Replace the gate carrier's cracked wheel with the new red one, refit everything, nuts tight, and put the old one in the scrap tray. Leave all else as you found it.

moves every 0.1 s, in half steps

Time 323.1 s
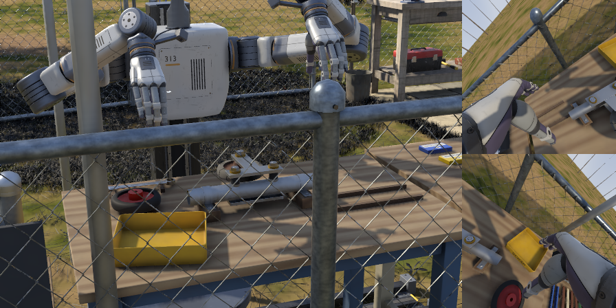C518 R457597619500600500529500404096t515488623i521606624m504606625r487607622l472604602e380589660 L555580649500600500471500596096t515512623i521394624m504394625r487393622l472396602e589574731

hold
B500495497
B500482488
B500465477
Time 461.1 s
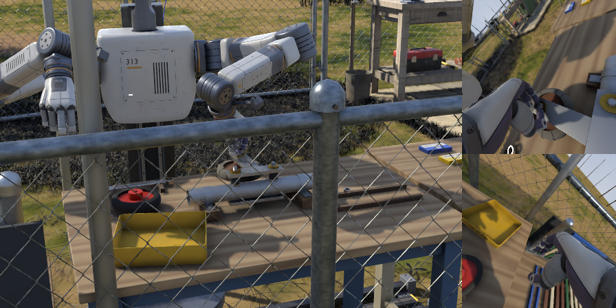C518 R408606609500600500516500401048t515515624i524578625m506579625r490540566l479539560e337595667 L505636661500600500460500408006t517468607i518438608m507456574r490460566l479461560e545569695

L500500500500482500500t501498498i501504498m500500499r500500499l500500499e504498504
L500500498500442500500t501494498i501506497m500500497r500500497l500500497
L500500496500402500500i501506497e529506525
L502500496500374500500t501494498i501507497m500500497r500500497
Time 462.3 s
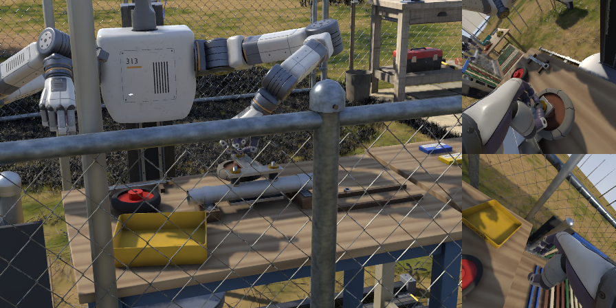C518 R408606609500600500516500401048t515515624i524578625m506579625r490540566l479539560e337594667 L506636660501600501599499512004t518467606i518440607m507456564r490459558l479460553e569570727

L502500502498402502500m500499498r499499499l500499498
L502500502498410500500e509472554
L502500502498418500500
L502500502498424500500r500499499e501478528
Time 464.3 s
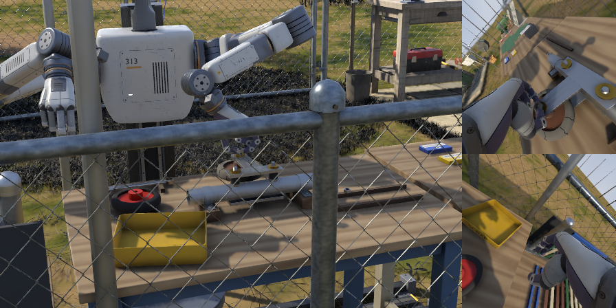C518 R408606609500600500516500401048t515515624i524578625m506579625r490540566l479539560e337594667 L506635661500600499402500482005t517467606i518440608m507455562r490458556l478459551e544558698

L500500500
Li501506497r500499500
L500502500502504500500t500498499i500503499
L500502500500510500500t500501500i500499500r500501500
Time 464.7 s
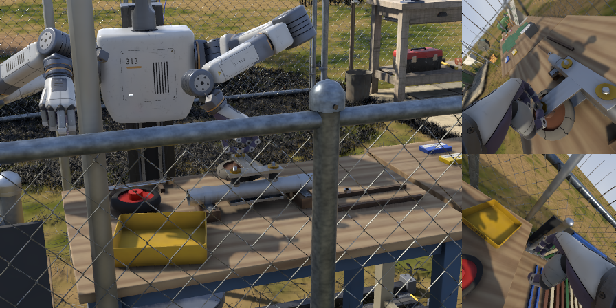C518 R408606609500600500516500401048t515515624i524578625m506579625r490540566l479539560e337594667 L505635661500600500402500482005t517467606i518440608m507455562r490457556l478459551e544558698

L502502500500544500500t500503500i500498500r500501500e513490515
L504502500500588500500t500505501i500497500
L504502500500622500500e555488561
L504500500500630500500t500502500
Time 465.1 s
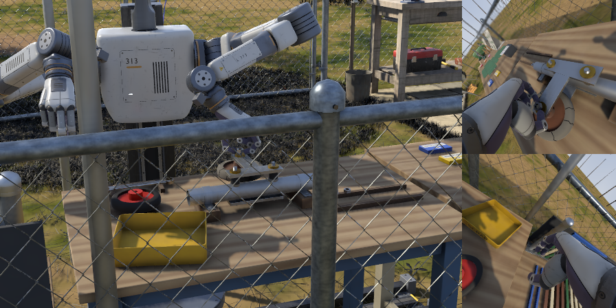C518 R408606608500600500516500401048t515515624i524578625m506579625r490540566l479539560e337594667 L506636661500600500405500530011t517472607i518437608m507455562r490458556l478459551e549557704

L502500500500634500500t500499500i499498500m500501503r500501502l500501501e581512600
L502500498500632500500t500499499m500501506r500502503l501503503
L500498498500628500500r500501506l500502505e580538620
L502498498500620500500m500500506
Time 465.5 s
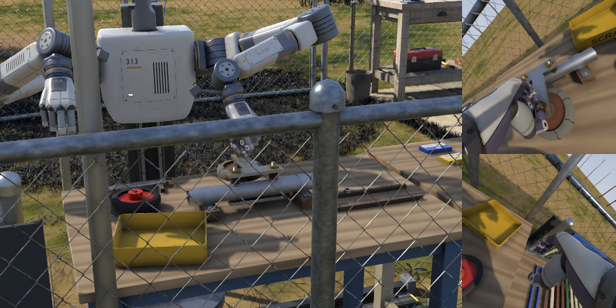C518 R408606609500600500516500401048t515515624i524578625m506579625r490540566l479539560e337595667 L506636660500600501461499592011t517471606i517435608m507456567r490460559l479461554e565561724

L500498498498610502500m500500506r500500503l500500503e549538598
L500500496498596502500r500500502l500499503
L500500496500586502500r500500502
L500500496500578502500m499500502r500500502l501500502
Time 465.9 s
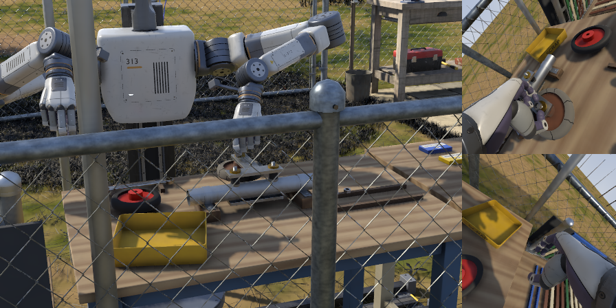C518 R408606609500600500516500401048t515515624i524578625m506579625r490540566l479539560e337594667 L506636660501600500520500598011t517471606i517435608m507456573r490460563l478461557e572567738

L500498496498578502500r500500502e513532519
L500500498498578502500r500500502l501500501e510546504
L500500498500578500500l500500501e510558492
L500500498500584500500e503560474
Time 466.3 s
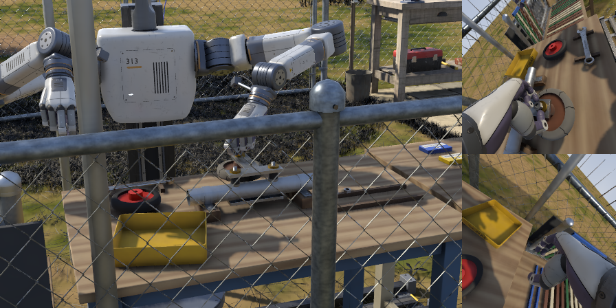C518 R408606609500600500516500401048t515515624i524578625m506579625r490540566l479539560e337594667 L506635660500600500565500576011t517471606i517435608m506456574r490460565l479461559e574574740

L498500498500594500500e496564456
L498500498500606500500e487556439
L496502500500618500500
L496500500500628500500
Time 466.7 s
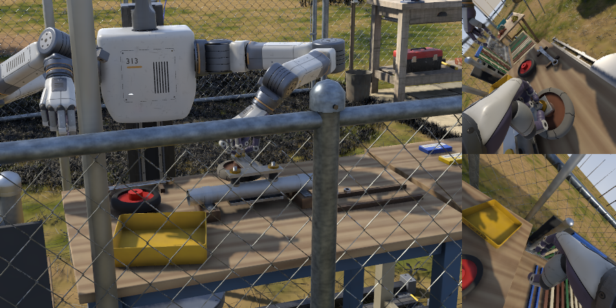C518 R408606609500600500516500401048t515515624i524578625m506579625r490540566l479539560e337594667 L506636660501600500599499513011t517471606i517435608m506456574r490460566l479461559e571585729

L496500500500632500500e449504392
L496500500500634500500
L496500502500634500500e433484397
L496500502500634498500
